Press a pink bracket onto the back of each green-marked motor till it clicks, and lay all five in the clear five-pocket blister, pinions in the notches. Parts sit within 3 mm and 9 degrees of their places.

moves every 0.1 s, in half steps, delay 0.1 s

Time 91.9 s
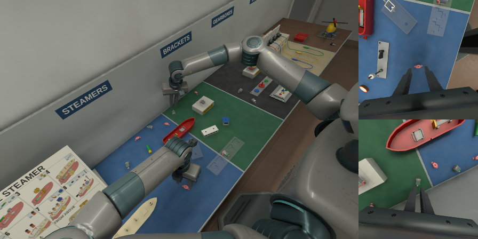C549 R465686432480597512404482479013e563609430 L481687318500600500590500457043e437595250

R494532517500498494500 L504534501501506499500
R496548513500498494500 L504546501501506499500e492526514
R499550507 L503546500500506500500
R501540504 L503540500
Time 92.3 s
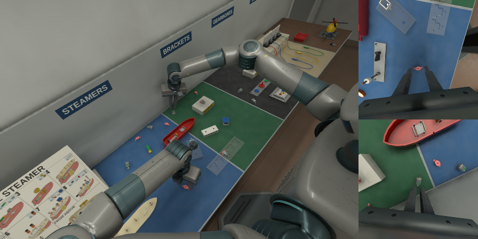C549 R464692435483598512403486479013e560612428 L481692318500600500589500455043e436598250

R503528500 L503530500
R504516496 L503520500
hold
R503502497
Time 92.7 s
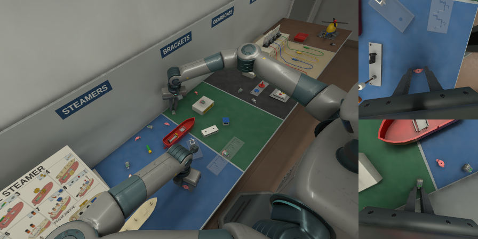C549 R464697435483598512403486478013e559615428 L481697318500600500589500454043e435601253

hold
R503500500500500500487 L503498500500500500460
L503498500500500500460
L503498500500500500460
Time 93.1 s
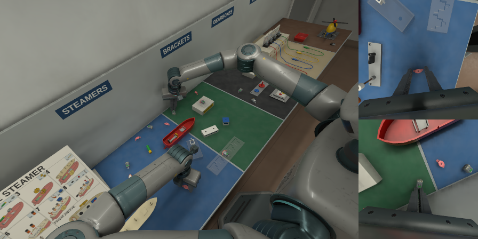C549 R464697435483598512403486478004e559615428 L481698318500600500589500454026e435602253

L503498500500500500490
L503498500500500500490
L503498500500500500490
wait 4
R501482499 L503484500
R503462497 L501466501
R507428490496508504500 L503434506504502499500
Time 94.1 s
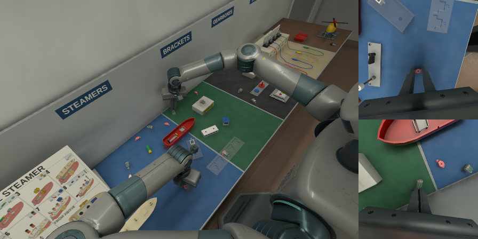C549 R464697435483598512403486478004e559615428 L481697318501600500589500454023e435601252

R516402479489518509500 L503408517508504494500e513462462
R535390453475536517500e562444531 L504386541520510483500e514468438
R556394424460552523500e595448547 L502376569531516472500e513486434
R579420392448566527500e622464559 L499384606542520463500e504510448
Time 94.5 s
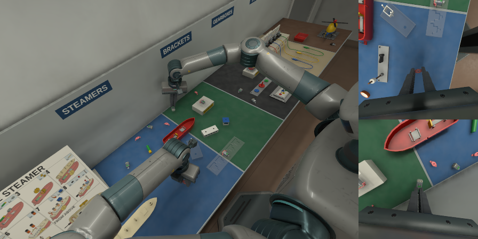C549 R465684432480598509403481487004e564608430 L481685320504600504588499452023e437596247

R596446370439572527500e634484563 L495396633548522460500e494528477
R604470356434574521500e636502559 L492414653552522462500e486540509
R604480350431572518500e629514552 L490428663554522463500e482550530
R592486351431566513500e606520538 L495444658554518466500e480556545
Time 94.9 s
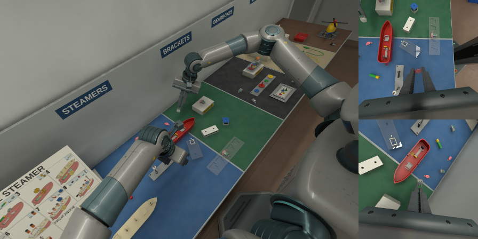C549 R478673414465593491410469531004e584603439 L480668339526593525580494441023e437598241

R575486357436558510500 L502460646549516470500e480560551
R548488373445546507500 L511482622541512476500e483556554
R527492391456534504500 L520500596531508483500
R508496418470522501500 L523512565521504490500
